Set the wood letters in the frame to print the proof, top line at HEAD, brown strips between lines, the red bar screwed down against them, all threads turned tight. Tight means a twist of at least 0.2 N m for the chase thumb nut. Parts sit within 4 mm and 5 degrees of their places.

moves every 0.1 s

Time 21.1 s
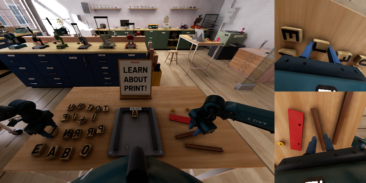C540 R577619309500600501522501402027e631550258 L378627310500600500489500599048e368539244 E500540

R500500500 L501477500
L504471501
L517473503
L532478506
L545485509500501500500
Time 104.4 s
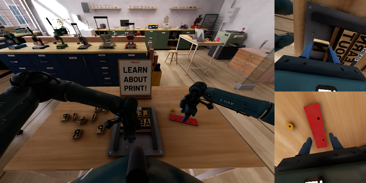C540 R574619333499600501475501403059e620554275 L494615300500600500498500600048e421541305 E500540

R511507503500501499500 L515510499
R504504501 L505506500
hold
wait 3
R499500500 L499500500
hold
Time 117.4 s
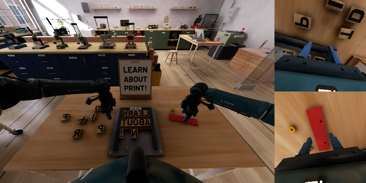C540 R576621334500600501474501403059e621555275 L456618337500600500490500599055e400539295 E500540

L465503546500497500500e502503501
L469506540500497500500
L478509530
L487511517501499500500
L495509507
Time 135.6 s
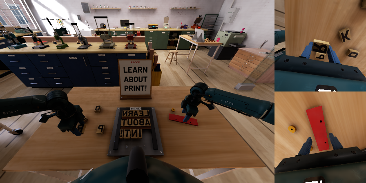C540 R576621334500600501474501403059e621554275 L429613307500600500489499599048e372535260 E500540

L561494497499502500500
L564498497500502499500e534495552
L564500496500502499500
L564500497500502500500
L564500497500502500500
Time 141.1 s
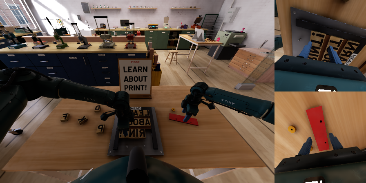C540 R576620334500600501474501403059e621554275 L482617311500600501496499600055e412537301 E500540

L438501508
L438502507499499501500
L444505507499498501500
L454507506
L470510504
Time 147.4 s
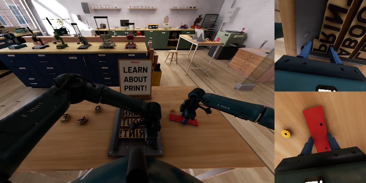C540 R576629334500600501474501403049e620557275 L516625304500600500498500600055e446545308 E500540

L500495505
R500498500 L500498509
R500497500 L500499510
R500496501 L500500511
R500496501 L500502506
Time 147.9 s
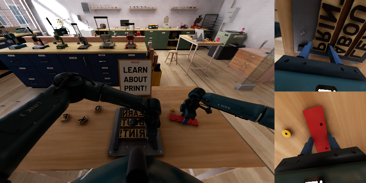C540 R576628334500600500474501403049e620557275 L516623308500600500498500600055e445544308 E500540

R500496500 L500499503
R500495500 L500494502
R499492500 L499488500
R497482499 L493480499
R493473496 L484473499
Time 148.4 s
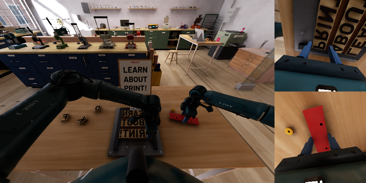C540 R575623333500600501474501403049e621555275 L515618308500600500498500600055e443541308 E500540

R480472490501498500500 L470473500
R467477484502496500500 L456479500e457481495
R456485479502495500500 L448487499e450483491
R450492476502495500500e487506515 L444493499e446490486
R447497474502495500500 L443497499
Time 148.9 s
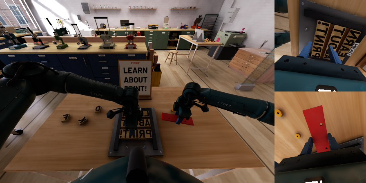C540 R557614324500600504481504402049e618554279 L491609308501600500498500600055e419533304 E500540

R448499473502495500500 L443499499
R448499474502495500500 L443498500
R447500474502494500500 L443499499
R447500474502494500500 L443498499
R448500473503495500500 L443498499e458499458
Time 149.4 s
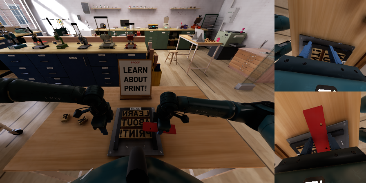C540 R527613309500600509491509401049e601561292 L459607307501600500498500600055e390532286 E500540

R448501473503495500500 L443499499e462498455
R450502474502494500500 L445499499
R455504478502495500500 L451499500
R464507482502496500500 L460499500
R478509489 L473499500
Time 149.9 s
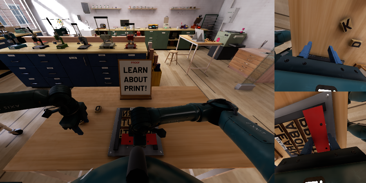C540 R502616296500599514500514401049e576567301 L431607306501600500498500600055e373533262 E500540

R489509494 L484499500
R496506498 L493499500
L498500500
hold
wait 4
L501500500
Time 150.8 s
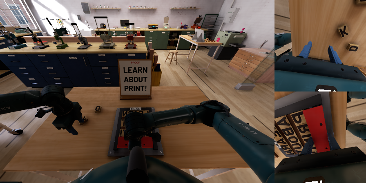C540 R499618295499599513501513401049e573569301 L427607306500600500498500600055e372534259 E500540

hold
hold
hold
R501504499500499499500
R502508499
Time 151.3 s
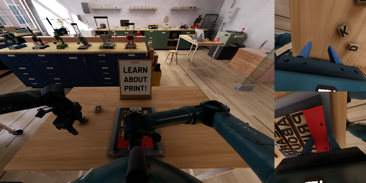C540 R499620294500599513502513401049e573569301 L427607306500600500498500600055e372534259 E500540

R501507499
R501503500
R500502500
R500503501
R500503501
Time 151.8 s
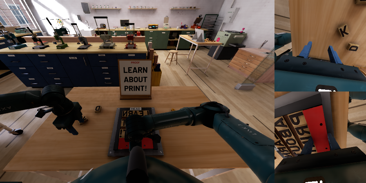C540 R500622295500599513502513401049e573570300 L427607306500600500498500600055e372534259 E500540

hold
R500500500
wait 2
R500500503500500500509
R500500506
R500500506503500500500
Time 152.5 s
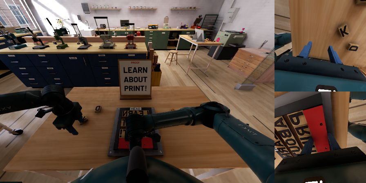C540 R499622295500599513502513401049e573571301 L427607306500600500498500600055e372534259 E500540

R500500505506500500509
R500501505509500500500
R500502504511500500509
R501502504513500500500
R501502504513500500500
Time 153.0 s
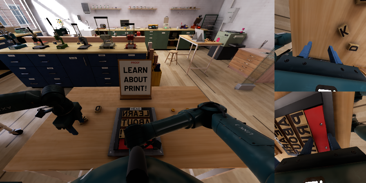C540 R499623295500596529502529404050e572571301 L427607306500600500498500600055e372534259 E500540

R500502504513500500500
R500502504512501500500e491494505
R500501504508501500500e492493505
Re498496503
hold
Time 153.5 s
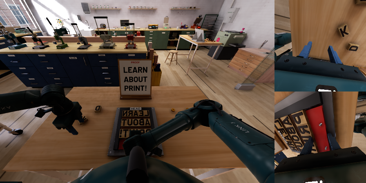C540 R499623295500591540502540409050e568569302 L427606306500600500498500600055e372534259 E500540

hold
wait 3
R500501503502500500510
R501500501502500500504e496493503
R501497499e495488505
R502493499500499499500e497488505
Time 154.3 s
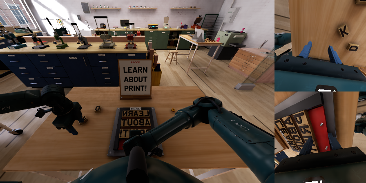C540 R500622295500591542502542409054e568566303 L427606306500600500498500600055e372534259 E500540

R506488505499496498500e506485505
R513489512498493497481e517482503
R523492520496487494500
R532496528494480492500
R539498534492476492500
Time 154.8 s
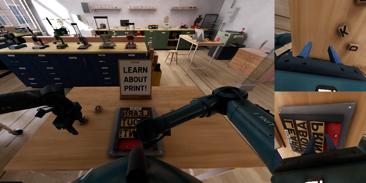C540 R512618305500594535529533410035e580555304 L427606306500600500498500600055e372534259 E500540

R542499537492474492500
R543500537492473492500
R543501537492473492500
R543501538492472493500
R543500538492472494500
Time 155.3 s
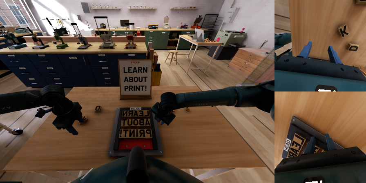C540 R535618326500598520573513434035e603542295 L427606306500600500498500600055e372534259 E500540

R543500537492472495500
R543500537492471496500
R543501538493471497500
R541503537493472498500
R535506530494476498500
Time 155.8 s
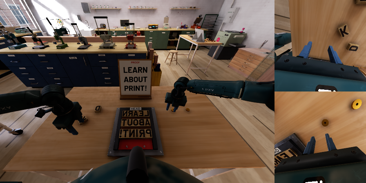C540 R558618347499600505598502478035e608540292 L427606306500600500498500600055e372534259 E500540

R528509524495481499500
R518511515497487499500
R508510507499493499500
R503506503
hold
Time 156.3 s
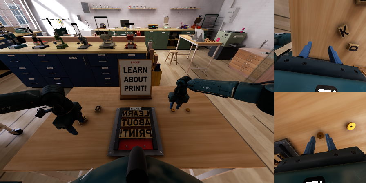C540 R565623353500600500600500494035e605543294 L427606306500600500498500600055e372534259 E500540

hold
hold
R499505499
R499510499
R499512499
R500510500
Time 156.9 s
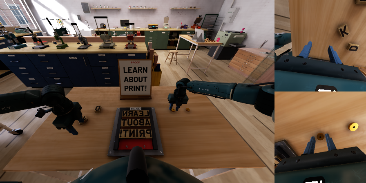C540 R565626352500600501600500494035e604545294 L427606306500600500498500600055e372534259 E500540

R500508500
R500505500500500500484
hold
hold
hold
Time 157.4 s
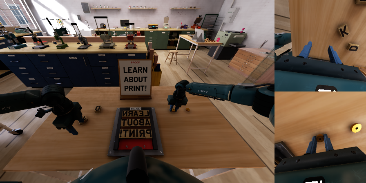C540 R565629352500600501600500494025e604546294 L427606306500600500498500600055e372534259 E500540

R500499500
R500493500500500500493
R499485500
R496476497500498500500
R490471492500494500504
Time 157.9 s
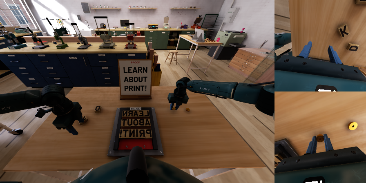C540 R564623352500600501600500496024e605543293 L427606306500600500498500600055e372534259 E500540

R477473482500487500500
R463481472500480500500e499485502
R455489465499475500500
R451495461499473500500
R450499460500472500500
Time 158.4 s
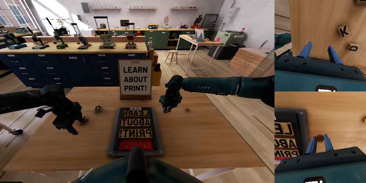C540 R544613336500600501594499534024e604537295 L427606306500600500498500600055e372534259 E500540

R449500461500472500500
R449500460499472500500
R449500460499472501500
R449500461500472501500
R449500461500473500500e457501517
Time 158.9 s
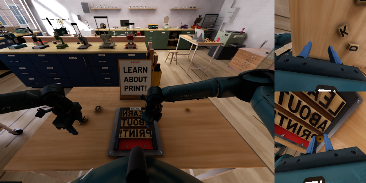C540 R519614316500600501567499574024e587538304 L427606306500600500498500600055e372534259 E500540

R450500460500473500500e452500515
R451501461500472500500e450501512
R456505466499475501500
R463508472499480501500
R476510481500487501500
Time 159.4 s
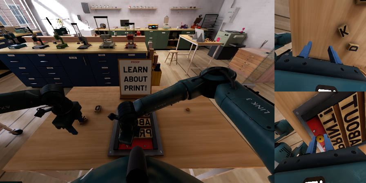C540 R491615294500600501519499598024e561540309 L427606306500600500498500600055e372534259 E500540

R489510491500494500500
R496506497500498500500
hold
hold
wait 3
R501500500
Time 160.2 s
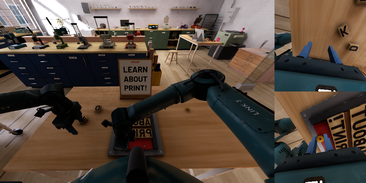C540 R488618291500600501514499599024e557542309 L427606306500600500498500600055e372534259 E500540

hold
R501500501
hold
R500500500
hold
R500503499
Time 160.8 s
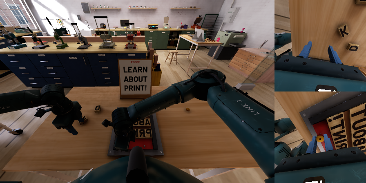C540 R488618291500600501514499599024e558541309 L427606306500600500498500600055e372534259 E500540

R500506499
R500506499
R500504500
R500505500
R500506500
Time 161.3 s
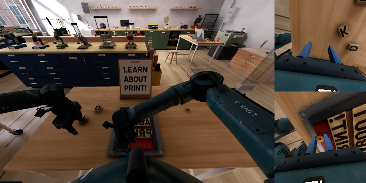C540 R488621291500600501514499599024e557543309 L427606306500600500498500600055e372534259 E500540

R500506500
R500506500500504500500
R500504500500523500500
R500504500500544500500
R500504500500555500500
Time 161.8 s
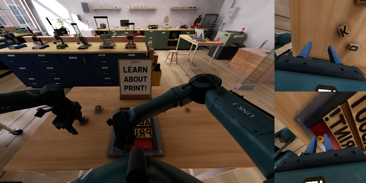C540 R488623291500600501546499589024e557546309 L427606306500600500498500600055e372534259 E500540

R501504500500558500500
R501503500499559500500
R501503500499559500500
R501503500500559500500
R501503500500559500500
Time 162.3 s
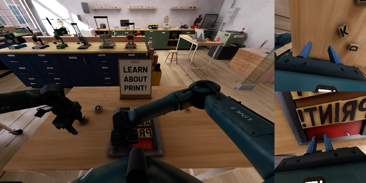C540 R488623291500600501600500499024e559552308 L427606306500600500498500600055e372534259 E500540

R501503500500560500500
R501503500500560500500
R501503500500559500500
R501503500499559500500
R501503500499559500500
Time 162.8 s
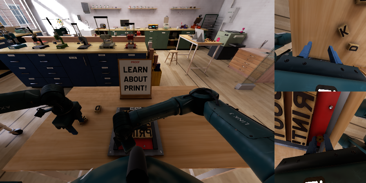C540 R488623291499600501542501409024e561559306 L427606306500600500498500600055e372534259 E500540

R501503500500559499500
R502503499500560499500
R501503499500560500500e504521491
R501503499499559500500
R501503499499559500500
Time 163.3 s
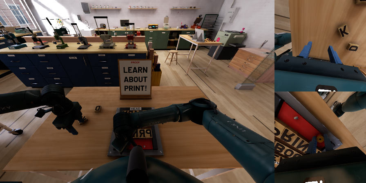C540 R488624291499600501437501423024e562569302 L427606306500600500498500600055e372534259 E500540

R501502499500559499500
R501502499500559499500
R501502500500559500504
R501502500500559500500
R501502500500560500500e500513492
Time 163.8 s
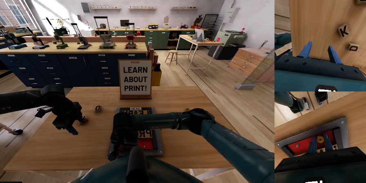C540 R488624291500600501403500523023e562579297 L427606306500600500498500600055e372534259 E500540

R501502500500560500500e500510494
R501502499500557500500
R501501499500552500500
R501501499499532500500
R501501499499511500500
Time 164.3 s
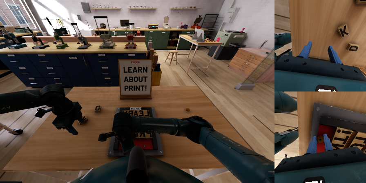C540 R488623291500600501460499592023e562585293 L427606306500600500498500600055e372534259 E500540

hold
hold
R501502499500500500510
R501502499500500500507
R501500500
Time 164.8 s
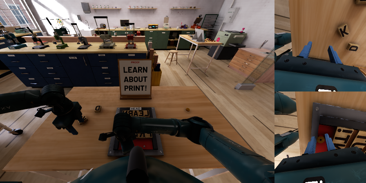C540 R488624291500600501462499592030e562586292 L427606306500600500498500600055e372534259 E500540

hold
R500500500500492500500
R500500500500478500500
R500500500500463500500
R500500501500450500500
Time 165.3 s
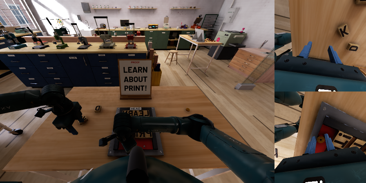C540 R488624291500600501442499581030e562582295 L427606306500600500498500600055e372534259 E500540

R500499500500444500500
R500499500500442500500
R500500500500441500500
R500500500500442500500
R500500500500442500500
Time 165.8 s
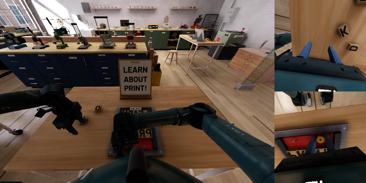C540 R488624291500600501403500476030e563572301 L427606306500600500498500600055e372534259 E500540

R500499500500441500500
R500499500500441500500
R500500500500442500500
R500500500500442500500
R500500500500442500500
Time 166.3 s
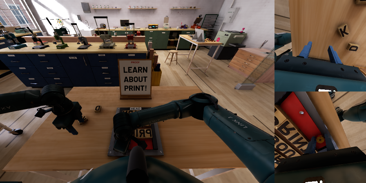C540 R488624291500600501479501402030e562562305 L427606306500600500498500600055e372534259 E500540

R500499500500441500500
R500499500499441500500
R500500500500442500500
R500500500500442500500
R500500500500441500500
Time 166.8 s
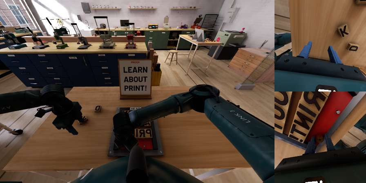C540 R488623291500600501579501439030e560554307 L427606306500600500498500600055e372534259 E500540

R500500501500441500500
R500500500500442500500
R500499500500442500500
R500499500500441500500
R500500500500441500500
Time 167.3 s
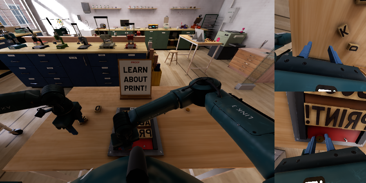C540 R488623291500600501589500545030e558548308 L427606306500600500498500600055e372534259 E500540

R500500500500442499500
R500499501500442500500
R500500500500447500500
R500500500500456500500
R500500500500470500487
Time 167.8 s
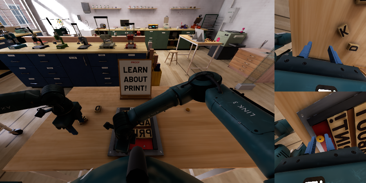C540 R488623291500600501509499600030e556543309 L427606306500600500498500600055e372534259 E500540

R500500500500487500500
R500500500500497500500
hold
R500500500500509500500
R500500500500525500500
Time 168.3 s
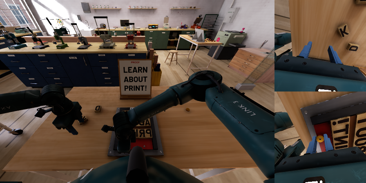C540 R488623291500600501503499600024e556543309 L427606306500600500498500600055e372534259 E500540

R500500500500540500490
R500500500500551500500
R500500500500557500500
R500500500500558500500
R500500500500558500500
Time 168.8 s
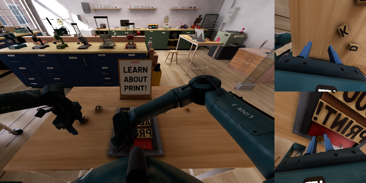C540 R488623291500600501583500556024e558547309 L427606306500600500498500600055e372534259 E500540

R500500501500559500500
R501500501500559500500
R501500501500558500500
R501500501500559500500
R501500501500559500500
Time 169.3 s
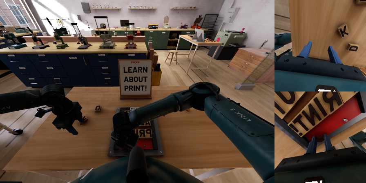C540 R488623291500600501592501460024e560553308 L427606306500600500498500600055e372534259 E500540

R501500500500559500500
R502500500500559500500
R502500500500558500500
R502500500500558500500
R502500500500559499500
